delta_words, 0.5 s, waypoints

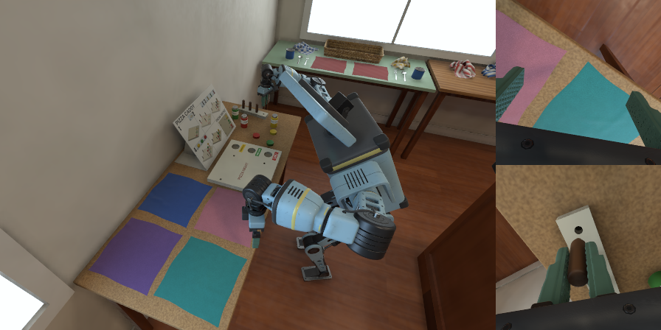R 130 847 1453, 1 100 -1, -58 0 -81, 17. L 45 776 485, 0 100 0, 4 0 -100, 110. Base. Camera 1749, 2 69 72, 100 -3 0

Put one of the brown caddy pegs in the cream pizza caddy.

R left 8 up 34 near 19 ccw 1 close 16 B500500500
